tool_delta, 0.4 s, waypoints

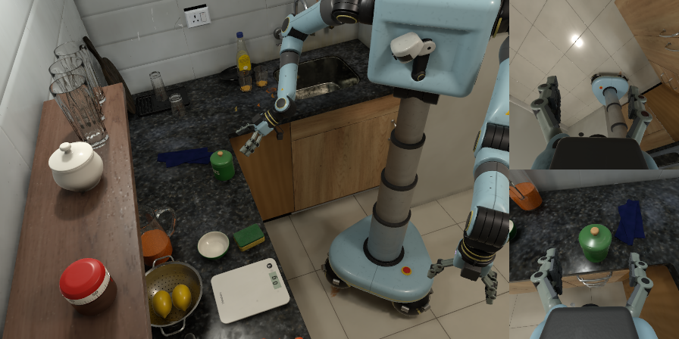R -161 991 1176, -82 55 -18, -21 1 98, 104. L 392 889 472, 0 100 0, -88 0 47, 104. Camera 1976, -7 69 72, 99 10 0

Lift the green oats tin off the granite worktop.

R443503583 L500500500
